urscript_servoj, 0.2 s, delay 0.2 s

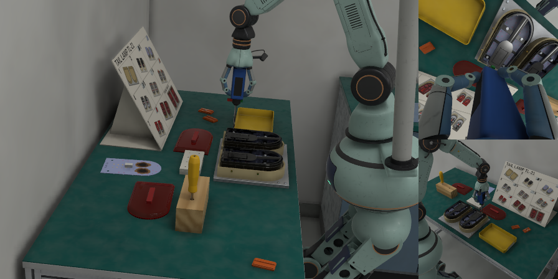R joints 20 12 114 7 48 -115, 388 -135 203, 1 4 -100, 0 100 4, 37, tips 0 -23 143, 28 11 145, -23 13 145. Torso joints 275. Base. Camera 321 1789 871, 7 -91 -40, -99 -10 6
servoj([0.3571, 0.2033, 1.9891, 0.1235, 0.8315, -2.0123])
rq_move(189)
set_thumb([0.000, -0.023, 0.143])
set_index([0.028, 0.011, 0.145])
set_middle([-0.023, 0.013, 0.145])
set_torso([0.275])
set_base([0.000, 0.000, 0.0000])

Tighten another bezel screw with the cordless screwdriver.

servoj([0.3561, 0.2067, 1.9910, 0.1217, 0.8246, -2.0107])
rq_move(215)
set_thumb([0.000, 0.004, 0.127])
set_index([-0.014, -0.009, 0.116])
set_middle([0.016, -0.006, 0.117])
